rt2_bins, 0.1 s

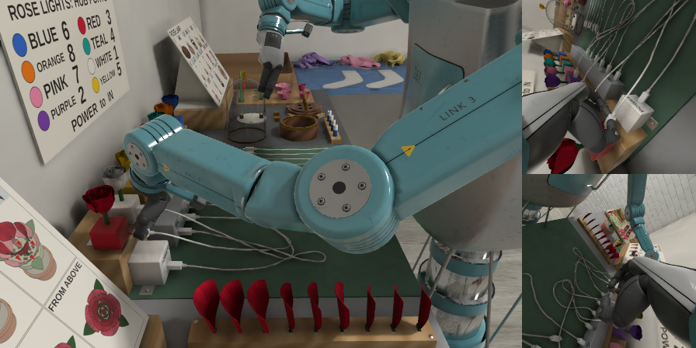R 398 -220 257, 24 -1 -97, 0 100 -1, 9, tips 18 30 106, 18 64 108, 6 44 74. L 618 70 101, 44 21 -87, -1 97 22, 2, tips 18 -35 107, 19 -58 109, 6 -45 63. Base. Camera 388 608 512, 3 -88 -48, -100 -1 -3

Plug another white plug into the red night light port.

0 128 128 128 128 128 128 230 128 128 128 128 128 128 128 128 128 131 128 128 128 128 128 255 128 128 128 128 128 128 128 128 128 128 128 128
